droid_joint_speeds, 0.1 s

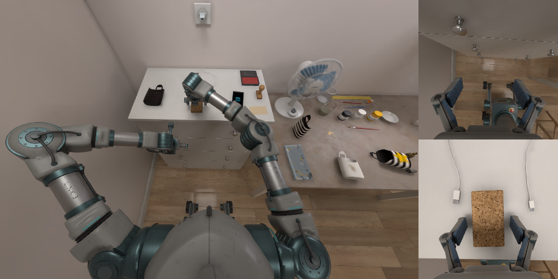R joints 101 -6 -80 48 -112 84 -127, 684 72 978, 41 2 -91, 1 -100 -1, 84. L joints -49 141 45 127 -107 54 -90, 471 181 864, 37 -1 -93, 0 -100 1, 96. Torso joints 269. Base. Head 0 60. Camera 125 4 1555, 49 0 -87, 0 -100 0

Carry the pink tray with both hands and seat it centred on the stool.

[0.12, 0.55, 0.08, 1.03, 0.13, 0.36, 0.41, 0.12, 0.00, 0.00, 0.00, -0.01, 0.00, 0.00, 0.00, 0.00, 0.000, 0.000, 0.000, 0.00, 0.00, 0.00]
